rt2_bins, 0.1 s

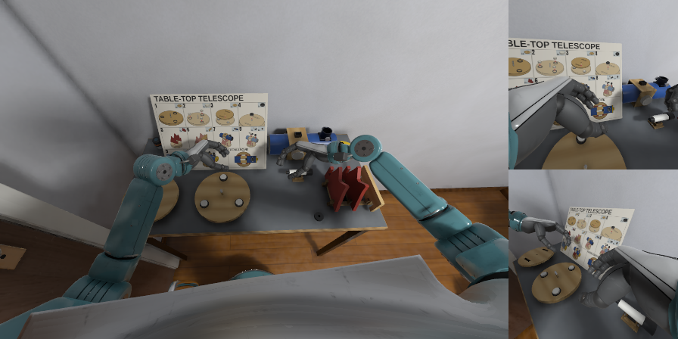R 439 -151 174, -24 66 -71, 94 34 0, 43, tips 15 18 124, 24 76 125, 6 76 125. L 498 42 173, 0 -71 -71, -100 0 0, 42, tips 15 -18 125, 24 -76 126, 6 -76 125. Base. Camera 130 -9 654, 55 -7 -83, -13 -99 0

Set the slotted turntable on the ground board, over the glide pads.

0 128 128 128 128 128 128 141 128 128 128 128 128 128 128 128 128 128 128 128 128 128 128 140 128 128 128 128 128 128 128 128 128 128 127 140
